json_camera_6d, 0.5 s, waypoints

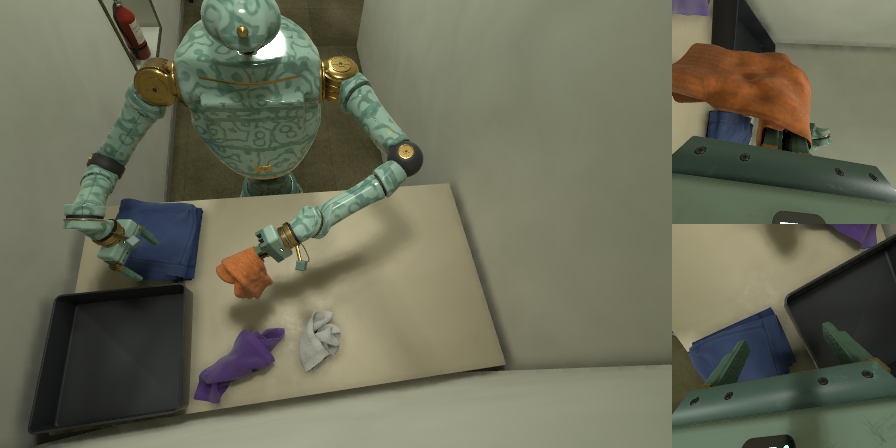R -536 98 942, 20 54 82, -13 84 -53, 101. L -240 99 854, -87 49 -1, -23 -43 -87, 6. Base. Camera 1186, 10 -42 -90
{"right": {"position": [-0.536, 0.098, 0.942], "rotation": [0.970, 0.002, -0.245, -0.135, 0.840, -0.525], "gripper": 0.101}, "left": {"position": [-0.240, 0.099, 0.854], "rotation": [0.434, 0.756, -0.489, -0.229, -0.433, -0.872], "gripper": 0.006}, "base": [0.000, 0.000, 0.000]}

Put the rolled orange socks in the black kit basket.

{"right": {"position": [-0.536, 0.098, 0.942], "rotation": [0.970, 0.002, -0.245, -0.135, 0.840, -0.525], "gripper": 0.101}, "left": {"position": [-0.240, 0.099, 0.854], "rotation": [0.434, 0.755, -0.491, -0.230, -0.434, -0.871], "gripper": 0.004}, "base": [0.000, 0.000, 0.000]}
